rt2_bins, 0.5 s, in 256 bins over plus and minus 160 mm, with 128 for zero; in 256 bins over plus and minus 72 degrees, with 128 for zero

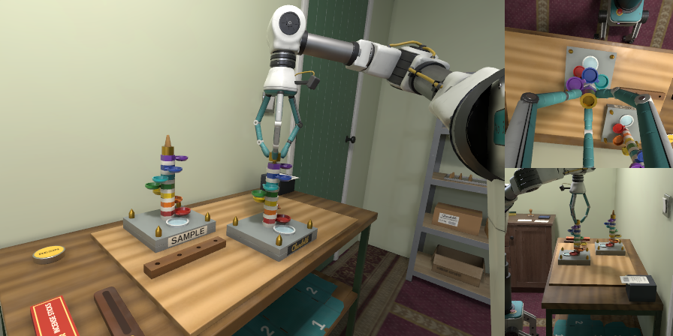R 465 -264 232, 0 0 -100, 49 87 0, 28, tips 0 -21 199, 17 10 199, -18 9 199. Base. Camera 152 290 310, 55 -81 -18, -82 -57 7

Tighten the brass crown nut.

0 128 128 127 127 128 190 205 128 125 128 131 130 128 126 129 128 128 128 128
